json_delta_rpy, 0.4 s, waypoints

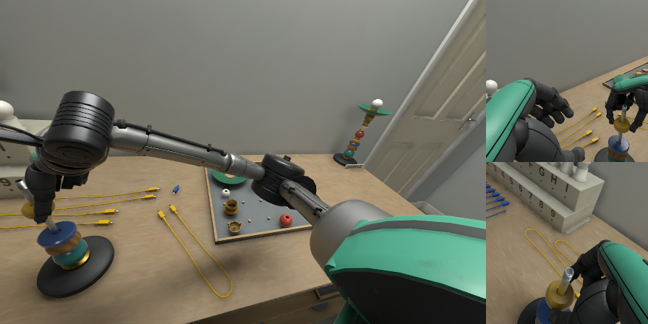R 528 40 198, 0 40 -91, 100 0 0, 21, tips 16 20 124, 15 68 125, 6 45 64, -10 43 57, -21 41 52. L 563 210 326, -22 -57 -79, -73 63 -26, 39, tips 15 -20 124, 21 -74 125, 4 -74 125, -12 -75 122, -27 -77 109. Base. Head -41 24. Camera 172 -60 475, 58 -60 -55, -64 -76 15

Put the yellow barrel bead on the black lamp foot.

{"right": {"position": {"x": 1.1, "y": -0.2, "z": -54.6}, "grip": 0.06, "thumb": {"thumb_x": 0.0, "thumb_y": 6.9, "thumb_z": -1.0}, "index": {"index_x": 0.6, "index_y": -5.7, "index_z": -1.1}, "middle": {"middle_x": 0.0, "middle_y": 0.0, "middle_z": 1.0}, "ring": {"ring_x": -0.1, "ring_y": 0.1, "ring_z": -0.1}, "little": {"little_x": -0.4, "little_y": 0.2, "little_z": -0.4}}, "left": {"position": {"x": 0.1, "y": -0.3, "z": 0.3}, "thumb": {"thumb_x": 0.1, "thumb_y": 0.3, "thumb_z": 0.1}, "index": {"index_x": 0.0, "index_y": 0.8, "index_z": -0.3}, "middle": {"middle_x": 0.0, "middle_y": 0.2, "middle_z": -0.2}, "ring": {"ring_x": 0.0, "ring_y": 0.4, "ring_z": 0.0}, "little": {"little_x": 0.0, "little_y": 0.2, "little_z": 0.0}}}
